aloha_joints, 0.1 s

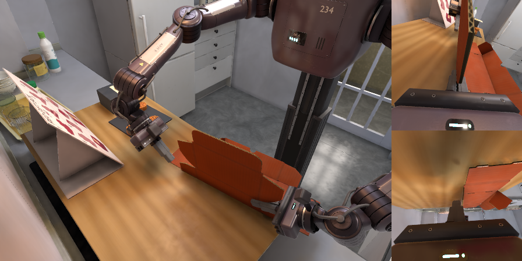R joints 83 21 -113 36 -55 64 18, 618 -132 155, -15 73 -66, -98 -20 1, 0. L joints 81 50 -125 77 8 49 -104, 548 147 141, 10 -91 -41, -97 -18 18, 2. Torso joints 864. Camera 938 313 711, -54 -55 -64, -71 70 -1
[1.414, 0.870, -2.188, 1.343, 0.141, 0.858, -1.822, 0.02, 1.440, 0.361, -1.977, 0.620, -0.956, 1.117, 0.314, 0.00, 0.864]

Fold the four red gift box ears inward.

[1.415, 0.869, -2.192, 1.343, 0.141, 0.854, -1.827, 0.00, 1.382, 0.188, -2.137, 0.380, -0.733, 1.274, 0.488, 0.00, 0.865]
